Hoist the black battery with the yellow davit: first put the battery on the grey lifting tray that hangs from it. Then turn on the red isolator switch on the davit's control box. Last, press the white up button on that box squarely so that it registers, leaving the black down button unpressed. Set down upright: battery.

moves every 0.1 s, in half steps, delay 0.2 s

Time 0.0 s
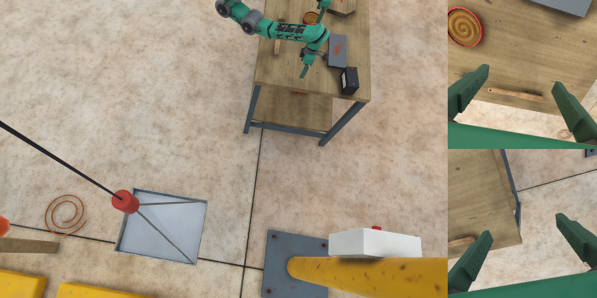C569 R620819491500600500483500401104e550791543 L657825594500600500483500401104e584786649

hold
B500497495
B500488483
B500477468
B499466453
B499458442
B498453435
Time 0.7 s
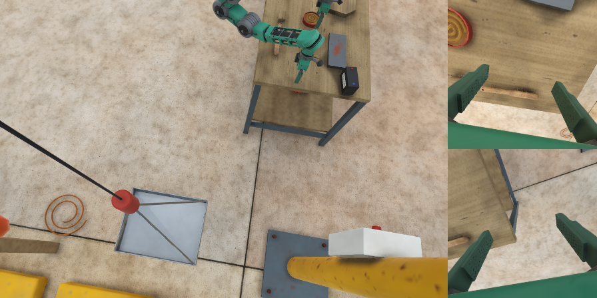C569 R607819475500600500474500403104e542791534 L653825575500600500474500403104e585786636

B498451431
B498453433
B499457438
B499464448
B499473462
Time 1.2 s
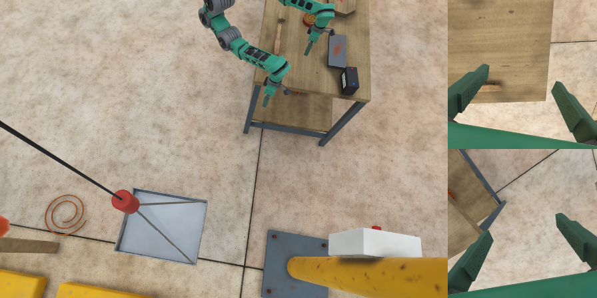C569 R562819438500600500451500413104e514791511 L631825523500600500451500413104e581786600

B500484477
B501494490
B503497491
B508493481
B514487466
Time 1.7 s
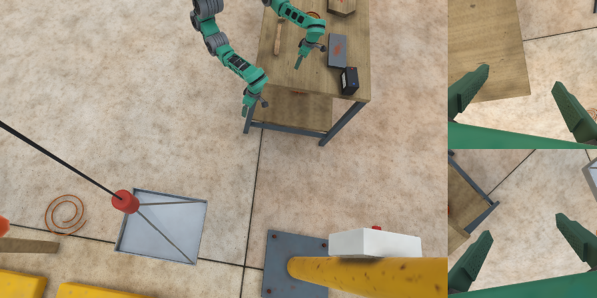C569 R546819429500600500443500418104e504791505 L622825507500600500443500418104e579786587

B518482453
B521478443
B524475436
B527473430
B528471426
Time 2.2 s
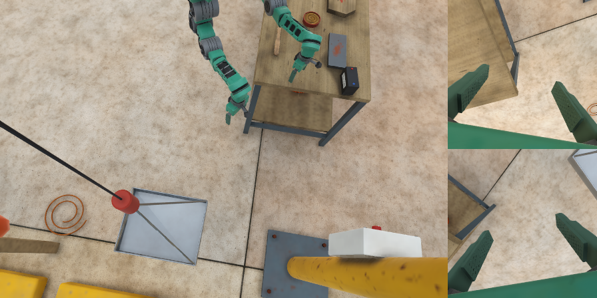C569 R520819413500600500429500429104e493791496 L609825476500600500429500429104e582786563

B528471425
B527472427
B526473431
B524475437
B521479446
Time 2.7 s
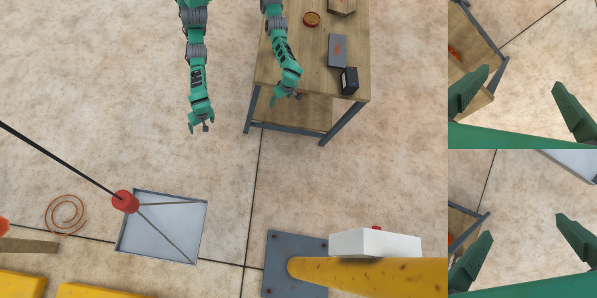C569 R477819399500600500413500452104e474791487 L581825435500600500412500452104e578786527

B516484457
B512488468
B507493481
hold
hold
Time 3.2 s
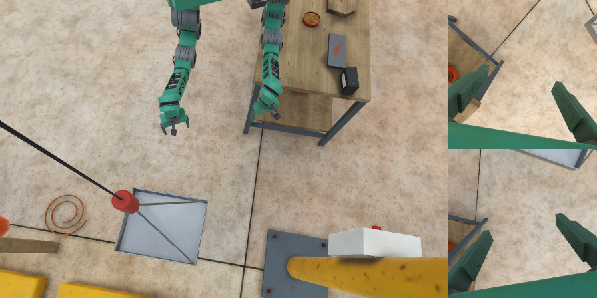C569 R453818397500600500406500465104e463791484 L560825417500600500406500465104e572786508

hold
hold
hold
hold
hold
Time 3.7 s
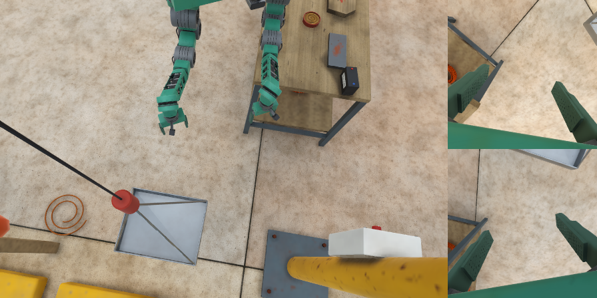C569 R453819397500600500406500465104e463791484 L561825417500600500406500465104e572786508

E508501
E526503
E552505
E581508
E609511
E632514
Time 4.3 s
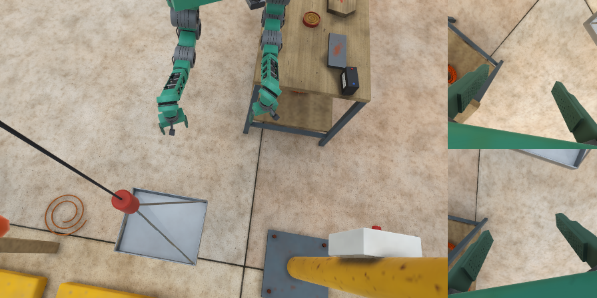C569 R453819397500600500406500465104e463791484 L561825417500600500406500465104e572786508

E650515
E661516
E667517
E666517
E657516
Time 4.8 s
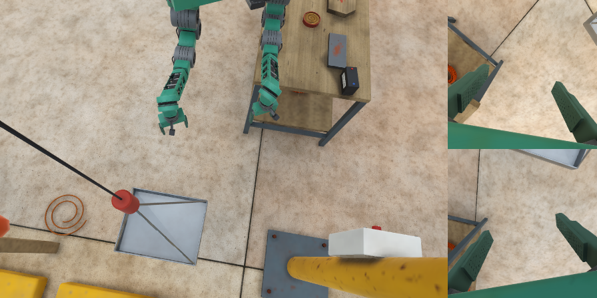C569 R453819397500600500406500465104e463791484 L561825417500600500406500465104e572786508

E642515
E622513
E596510
E566507
E537503
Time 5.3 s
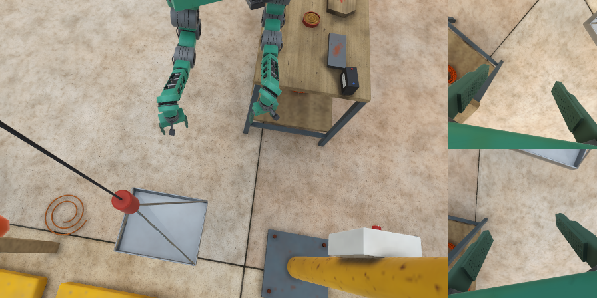C569 R453819397500600500406500465104e463791484 L561825417500600500406500465104e572786508

hold
hold
hold
hold
hold
hold
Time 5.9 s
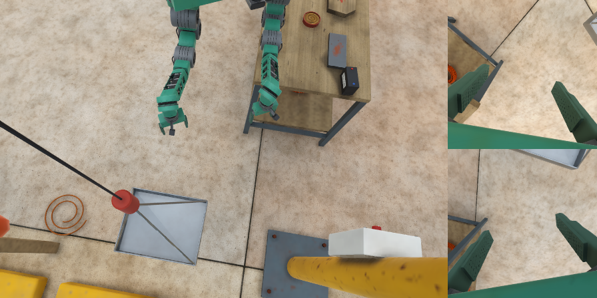C569 R453819397500600500406500465104e463791484 L561825417500600500406500465104e572786508

R492516523 L523502514500502500500
R485534547 L549506530500504500500
R478554574 L571510549500504500500
R473560582 L584512554500506500500
R470564587 L590510557500508500500
R470562587 L593512560502508499500
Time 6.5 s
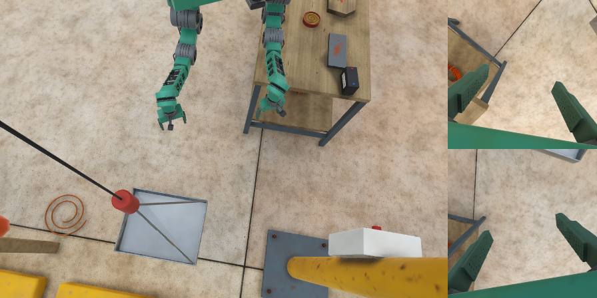C569 R448828410500600500406500465104e464799497 L574826426500600499405500469104e576789517

R476550570 L592512558502506499500
R483536548 L591512556500506500500
R491518525 L591510556499506498500
L590512558501506497500
L590512558502506499500
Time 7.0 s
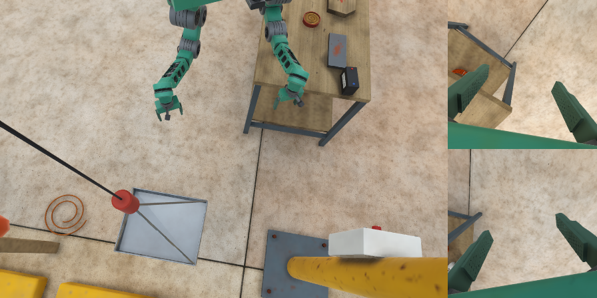C569 R443840427500600500406500465104e467807513 L601830443500600499403500475104e581792531

L592512558502508499500
L592510558500508500500
L592512558500506500500
L592512558502506499500
L592510558501506497500
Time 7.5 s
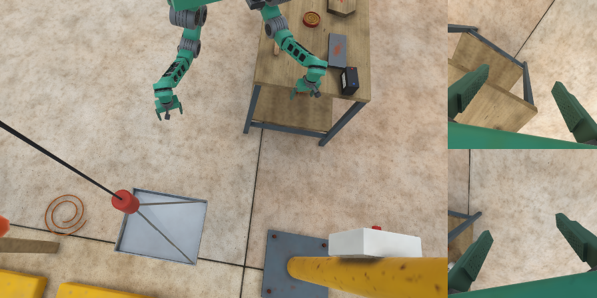C569 R443840427500600500406500465104e467807513 L623832458499600499402499481104e582794539

L592510558501506497500
L592512558500506500500
L592512558500506500500
L592512558501508497500
L592512558501508497500
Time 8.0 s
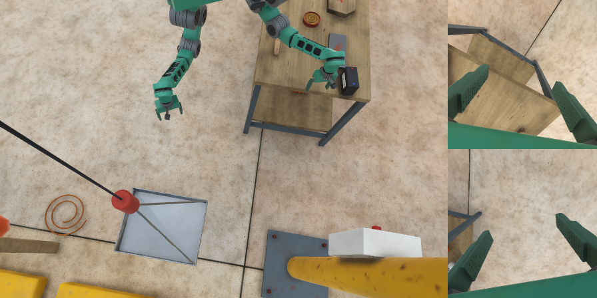C569 R443840427500600500406500465104e467807513 L648835473499600500401499487104e586794541

L591510556500506500500
L592510558500506500500
L593512560501506497500
L592510558501506497500
L590510557499506498500
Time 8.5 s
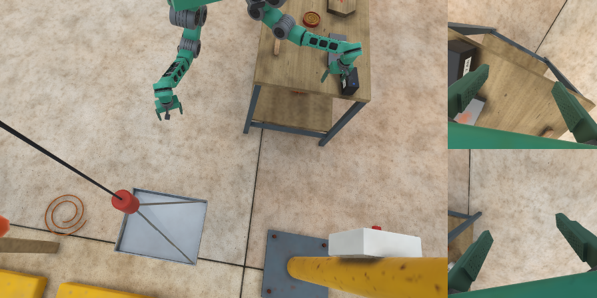C569 R443840427500600500406500465104e467807513 L673838489499600500400499494104e595794539

L592510558499506498500
L592512558500508500500
L594510557502508499500
L594510557501506497500
Re500498500 L592510558499506498500e566500504
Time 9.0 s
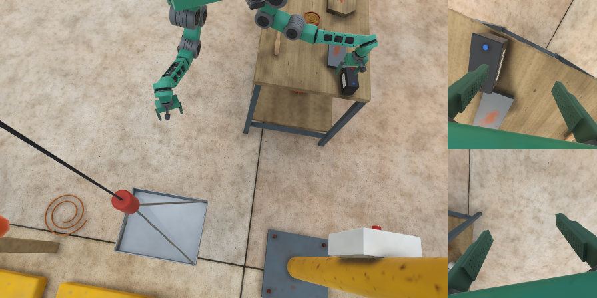C569 R443840427500600500406500465104e467807513 L697841505499600500400499500104e610792538

L590512557499506498500
L574508544499506498500
L551504531
L526504516
hold
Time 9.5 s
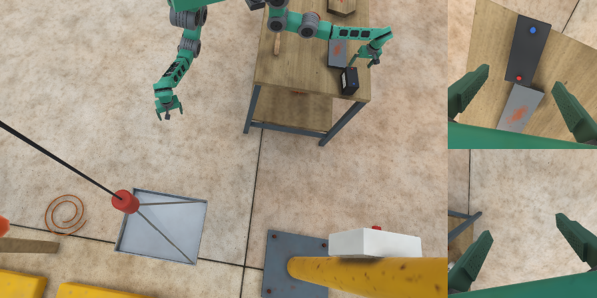C569 R443840427500600500406500465104e467806513 L718844519499600499400499505104e626789539

hold
hold
L496524489502502499500
L489550478502502499493
L481576469
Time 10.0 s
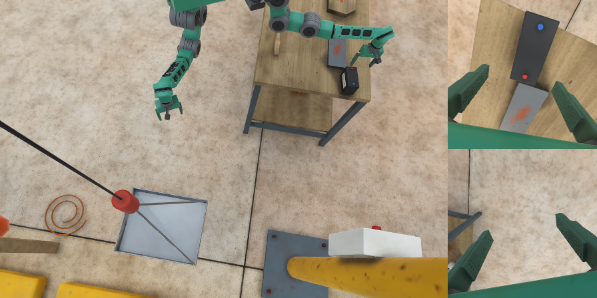C569 R443840427500600500406500465104e467806513 L718847517500600500400500506104e627790539

L480588467
L485594478
L493588488e495520498
L499582496
L502580499
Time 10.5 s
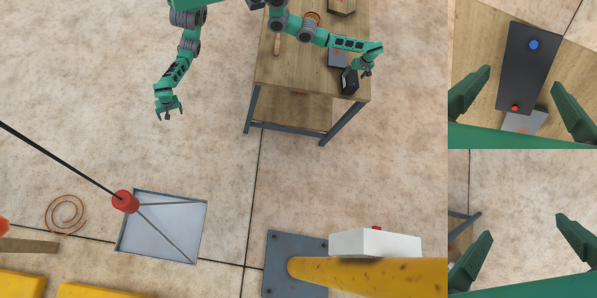C569 R443840427500600500406500465104e467806513 L715868512500600501400500506097e624797537

L501568502
L501546502
L500524500
hold
hold
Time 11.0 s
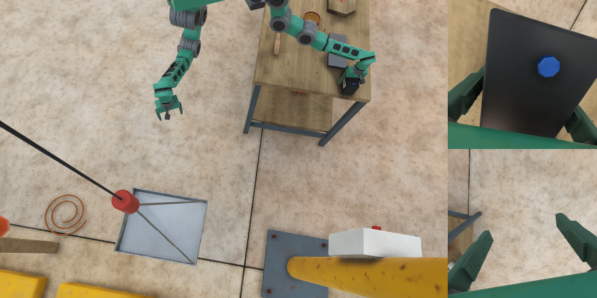C569 R443840427500600500406500465104e467806513 L715883512500600500400500506097e626800536

L500500500500502500460
L501500502500502500460
L500500500500500500460
hold
L500500500500500500460
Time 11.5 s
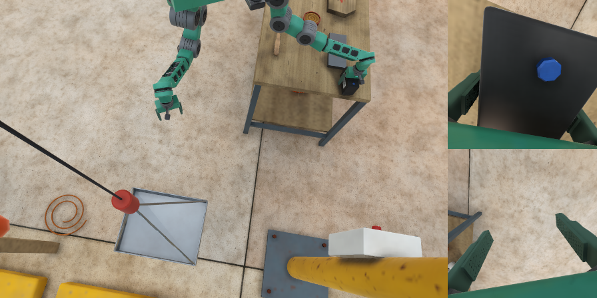C569 R443840427500600500406500465104e467806513 L715883512500600500400500507087e626801537

L500500500500500500460
L500500500500500500460
L500500500500500500490
L500500500500500500490
L500500500500500500490
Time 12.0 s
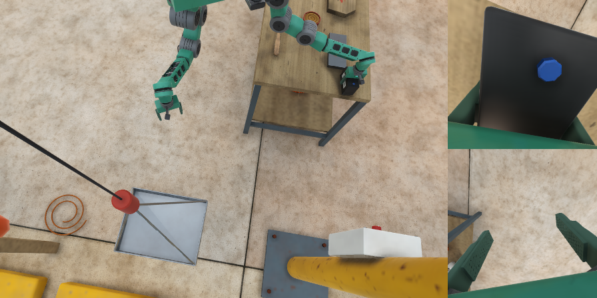C569 R443840427500600500406500465104e467806513 L715883512500600500400500507070e626801536

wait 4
L498496501500500483500
L496490501498500468500
L496482500497500460500
L496472500497500460500
L496454500497500460500
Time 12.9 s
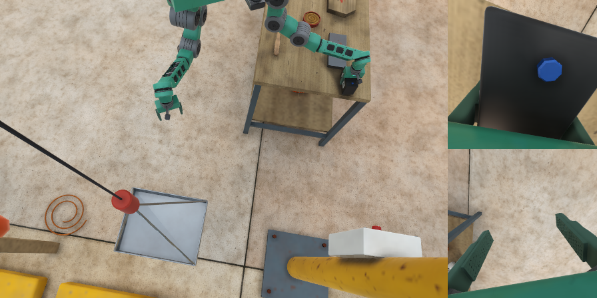C569 R443840427500600500406500465104e467806513 L714882512517599499402517506070e613807539

L497432499497502460500
L502410495496502458500
L498394490497502460500
L467416477496510469500
L439442460495518476500
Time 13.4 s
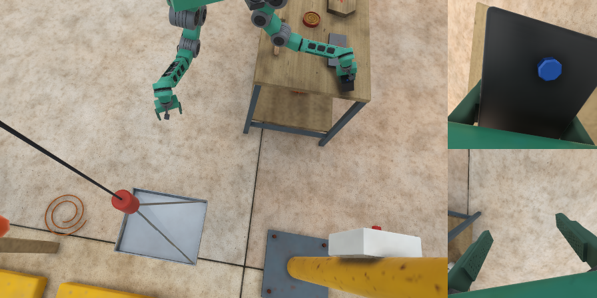C569 R443840427500600500406500465104e467806513 L710869511549587497413550506070e590814545

L418466447496522484500
L413470440496524491500
L414470437497526493500e439488535
L415474439498526494500e447484539
L413476440496526495500e454484540
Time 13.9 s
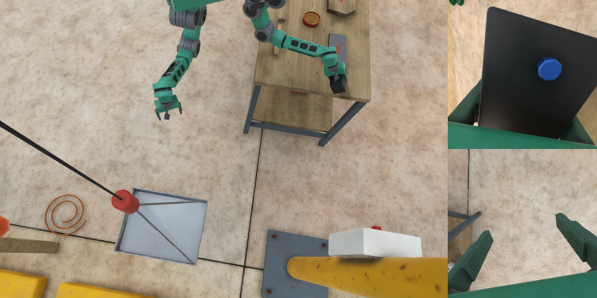C569 R442840427500600500406500465104e467806513 L686862497558579482424561523070e569814554

L411476439496526495500e460492544
L411474439495526493500
L408474438495526493500
L408476438496526495500
L408476438498526494500
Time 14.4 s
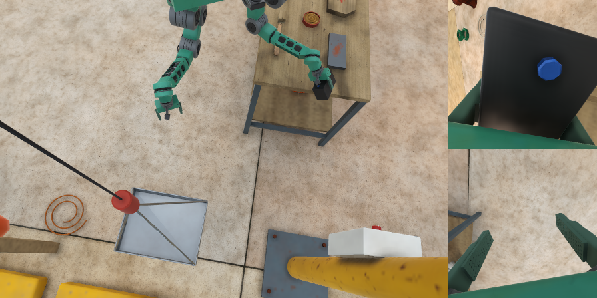C569 R442840427500600500406500465104e467806513 L663860483555577468432564536070e559811567

L408476438498526494500
L406476439496526495500
L406476439496526495500
L406478439496526495500
L406474437496526495500
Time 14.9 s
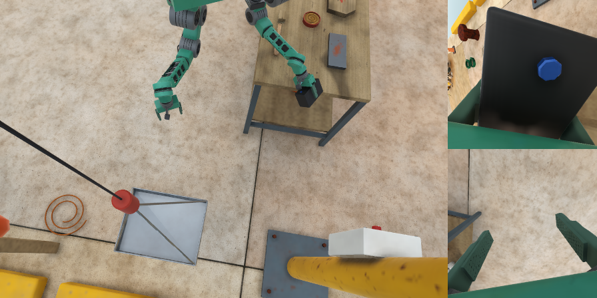C569 R443840427500600500406500465104e467806513 L635857466548574453447567551070e561809579

L409476440496526495500
L426478450496522495500
L446480463497516497500
L472482479
L492484490497502499500
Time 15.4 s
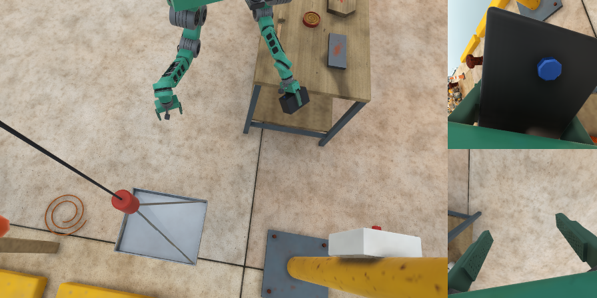C569 R443840427500600500406500465104e467806513 L616856454541572444459570558070e570810582

hold
hold
hold
hold
L503484497
L505482496
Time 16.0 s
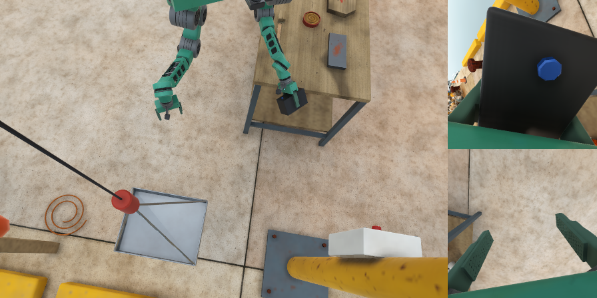C569 R443840427500600500406500465104e467806513 L615855453541571443459570558070e570810582

hold
hold
hold
hold
B502496498
B505489495
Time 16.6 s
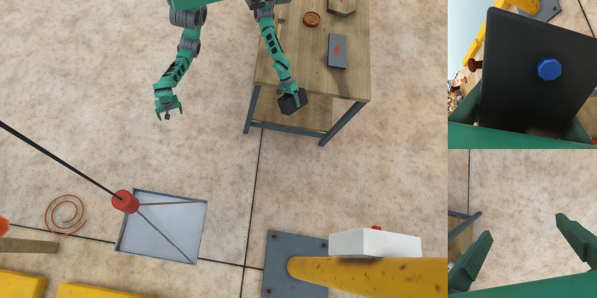C569 R443840427500600500406500465104e467806513 L615855453541571443459570558070e570810581

B508482491
B511477488
B514471486
B516465483
B518460480
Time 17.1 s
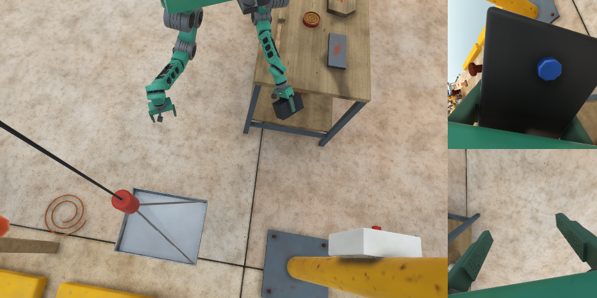C569 R431840422500600500405500469104e459806507 L605855441539571441461570560070e564810571

B520455478
L499488498 B523451476
B524447473
B526443471
B527441471
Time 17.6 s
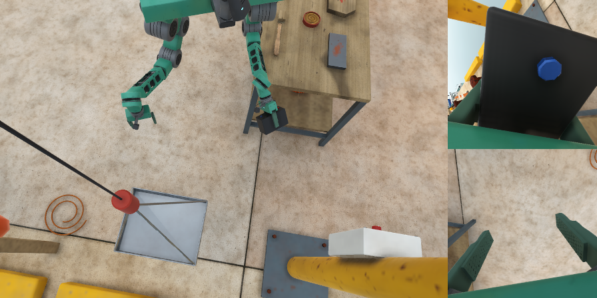C569 R398840410500600500402500478104e437806493 L573854412533571438468571563070e547810548

B528438470
B528437469
B528436468
B529435467
B529435467
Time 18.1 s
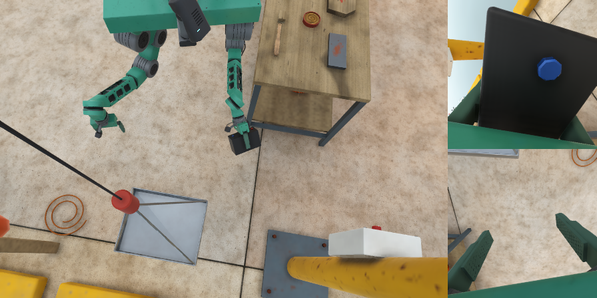C569 R357840400500600500401500490104e406806478 L530854381525571434475570567070e522810520

B529435468
B529436469
B527439470
B526442471
B525445472
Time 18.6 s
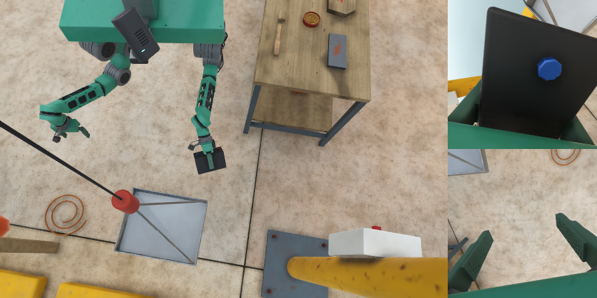C569 R314840394500600500400500502104e372806467 L484854355517571432483570569070e492810493

B524448474
B522452476
B520456478
B518462481
B515467484
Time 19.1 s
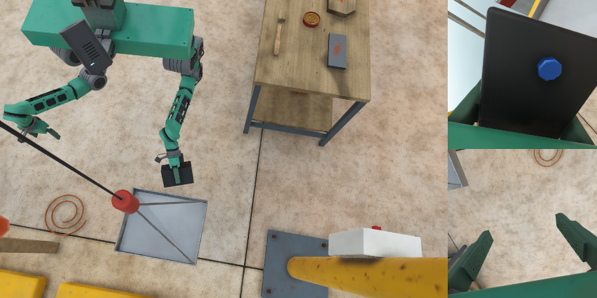C569 R283840394500600500401500511104e344806460 L449854340511571430489570570070e467810475

B512473487
B510478489
B508485492
B505491495
hold
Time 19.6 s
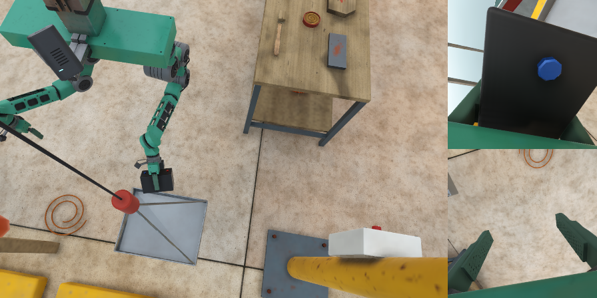C569 R266840395500600500401500515104e330806458 L429855333508571430493570571070e453810467

hold
hold
hold
hold
L500490500
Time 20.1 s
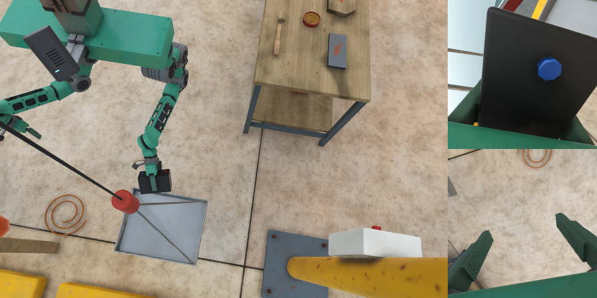C569 R265840395500600500401500516104e329806458 L428855333508571430493570571070e452810467

R501506498 L502496501
R501514498e500514500 L502504501e502512501
R501522498e500524500 L500512500e502524501
R500532497e498534499 L500520500e502532501
R500538497e500538500 L500526500e502534501
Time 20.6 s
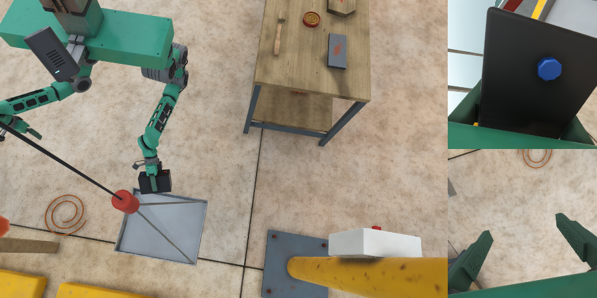C569 R265843395500600500401500516104e329809458 L428858333508571430493570571070e452813467

R502548497e502544501 L500536500e502538501
R502552497e502546501 L501540498e502540501
R501550498e500546500 L501538498e502542501
R501544498e500544500 L501532498e500542503
R501542498e500544500 L500528500e502542501
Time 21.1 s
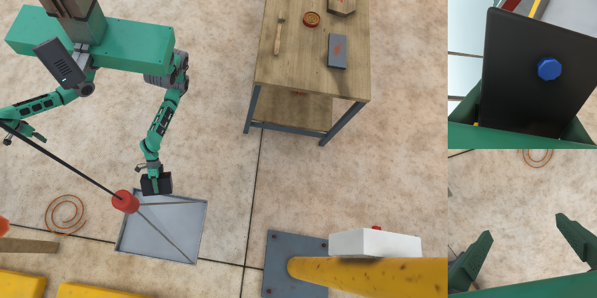C569 R265856395500600500401500516104e329821458 L428870333508571430493570571070e452824467

R500544497e500544500 L500530500e502542501
R500544497e500544500 L500532500e502542501
R500544497e500544500 L501532498e502542501
R502542497e500544500 L501530498e502542501
R502542497e500544500 L501530498e502540501
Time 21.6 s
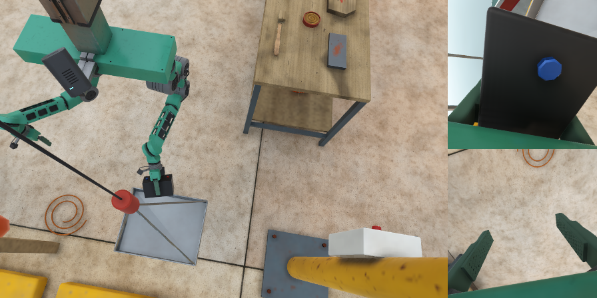C569 R265867395500600500401500516104e329833458 L428882333507571430493570571070e452836467

R501544498e500544500 L500532500e502540501
R500542497e500542500 L500532500e502540501
R501542498e500542500 L500532500e502540501
R502540497e500540500 L501528498e502540501
R502542497e500542500 L501530498e500540503
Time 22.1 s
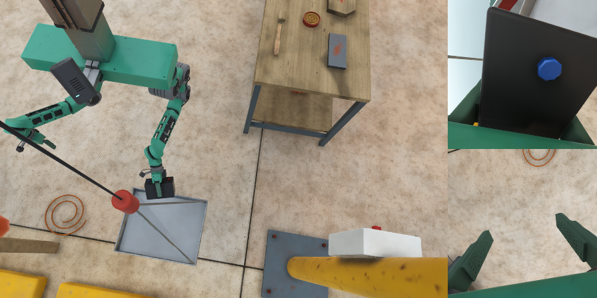C569 R265879395500600500401500516104e329844458 L428894333507571430493570571070e452847467

R500542497e500542500 L501528498e502540501
R500542497e500542500 L500530500e502540501
R500542497e500542500 L500530500e500540503
R502542497e500542500 L500530500e500540503
R502542497e500542500 L503530500e500538503
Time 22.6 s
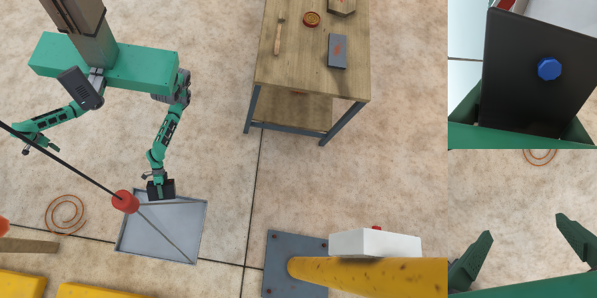C569 R265890395500600500401500516104e329856458 L428905333507571430493570571070e452859467

R501540498e500542500 L501530498e500538503
R501538498e500540500 L501528498e502538501
R500540497e500540500 L500528500e502538501
R501540496e500540500 L500526500e502538501
R502532497e498536499 L500520500e502536501
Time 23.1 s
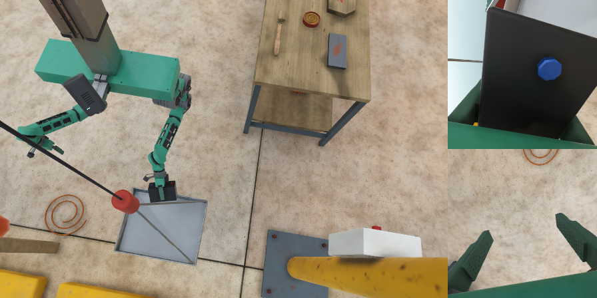C569 R265901395500600500401500516104e329867458 L428916333507571430493570571070e452870467

R501522498e498528499 L501510498e502532501
R500512497e498516499 L501500498e502516501
hold
hold
hold
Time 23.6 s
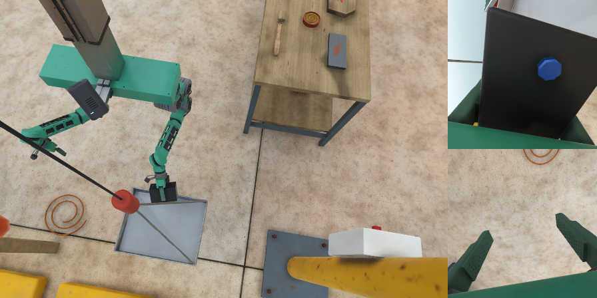C569 R265906395500600500401500516104e329873458 L428921333508571430493570571070e452876467

hold
L503514487e493516489
L501542473
L501568460502500501500
R501498496 L498572448502500501500
L498576442507500501500
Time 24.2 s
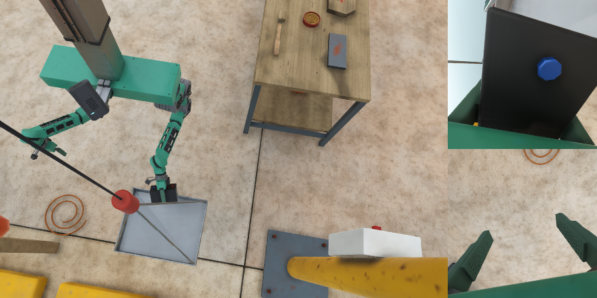C569 R265906395500600500401500516104e329873458 L428931328507571430493570571070e450881462

L494570437512500502500
L492560433514500501500
L493556435517500501500
L494550449522500502500
L496546463526500503500
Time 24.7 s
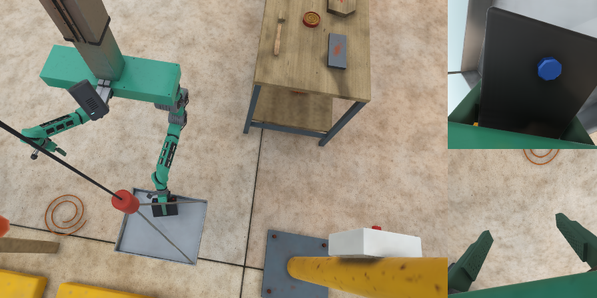C569 R265906395500600500401500516104e329873458 L427951313506578438492562578070e444887441

L499540476532500502500
L501532483536500503500
L501518486535500505500
L502508488535500505500
L502510491533500503500
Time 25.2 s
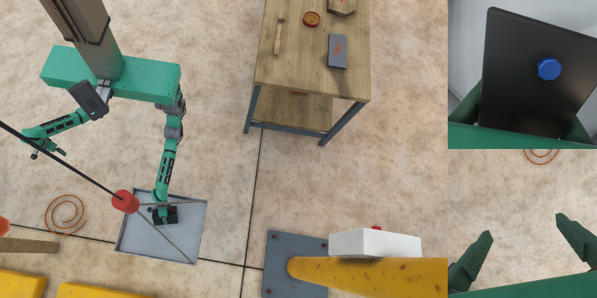C569 R265906395500600500401500516104e329873458 L426966306504593463491537592070e439886418

L501512493533500503500
L501516493533500503500
L502516494530500504500
L501512498517498501500
hold
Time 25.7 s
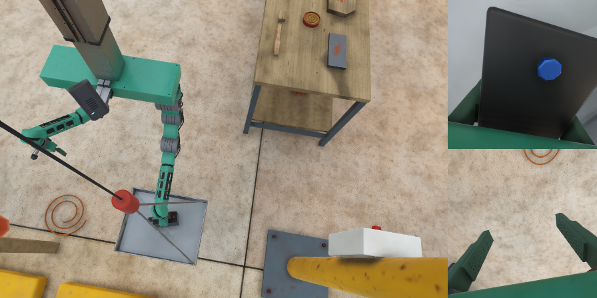C569 R265906395500600500401500516104e329873458 L427969304500600499490501600070e437877394

L501506506500500500500
hold
hold
L501518506500500500524
hold
